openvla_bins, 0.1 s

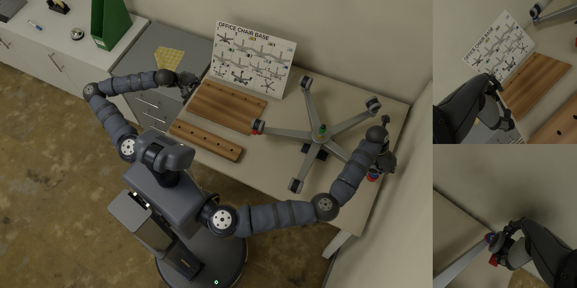R 623 82 1387, -12 38 92, 88 47 -7, 46, tips 15 17 124, 24 78 125, 6 79 125, -10 43 56, -22 42 51. L -109 -240 1624, 10 46 88, -68 68 -28, 28, tips 16 -17 107, 16 -77 107, 6 -43 74, -10 -40 66, -21 -39 60. Base. Camera 2300, -11 -46 -88

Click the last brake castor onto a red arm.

129 128 131 127 128 129 84 128 128 128 128 128 128 128 128 128 128 128 128 128 128 128 128 128 128 128 128 128 74 128 128 128 128 128 128 128 128 128 128 128 128 128 128 128 128 128 128
